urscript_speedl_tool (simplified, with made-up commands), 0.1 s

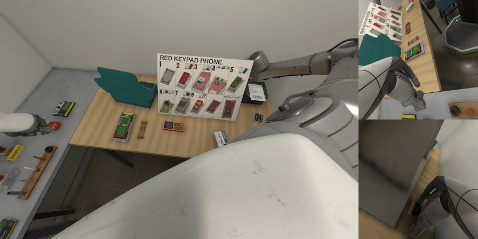R 273 636 586, 1 100 7, -99 0 13, 19, tips 16 25 122, 17 74 123, 7 47 73, -11 44 65. L -542 484 214, -30 94 16, -91 -24 -33, 2, tips 17 -37 122, 19 -64 124, 7 -47 81, -11 -43 71. Base. Head -29 60. Camera 1442, 0 87 50, 100 0 0

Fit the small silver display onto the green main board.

right: speedl(in_tool([0.000, 0.000, 0.000, 0.00, 0.00, 0.00]), a=5)
right: rq_move(245)
right: set_thumb([0.000, 0.000, 0.000])
right: set_index([0.000, 0.000, 0.000])
right: set_middle([0.000, 0.000, 0.000])
right: set_ring([0.000, 0.000, 0.000])
left: speedl(in_tool([0.000, 0.000, 0.000, 0.00, 0.00, 0.00]), a=5)
left: rq_move(249)
left: set_thumb([0.000, 0.000, 0.000])
left: set_index([0.000, 0.000, 0.000])
left: set_middle([0.000, 0.000, 0.000])
left: set_ring([0.000, 0.000, 0.000])
set_base([0.000, 0.000, 0.00])
set_head([0.00, 0.00])
